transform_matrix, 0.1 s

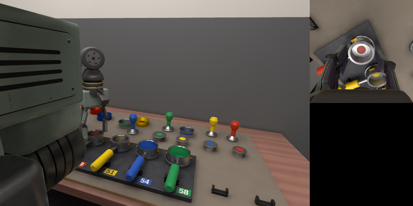R 534 125 74, 0 0 -100, 88 -48 0, 65. Base. Camera 78 -225 336, 92 27 -27, 30 -95 6
matrix: 0.477 0.879 -0.001 0.534 0.879 -0.477 0.001 0.125 0.000 -0.002 -1.000 0.074; gripper: 0.065
base: 0.000 0.000 0.000

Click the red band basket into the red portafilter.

matrix: 0.474 0.880 0.000 0.534 0.880 -0.474 -0.001 0.125 -0.001 0.001 -1.000 0.078; gripper: 0.075
